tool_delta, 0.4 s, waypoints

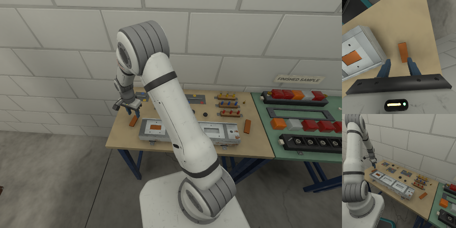R -214 662 523, 1 100 -1, -91 1 41, 46. Base. Head -15 52. Camera 747, 0 78 62, 100 0 0

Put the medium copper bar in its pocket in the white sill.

R498519564499500485500 B500500500 E500500
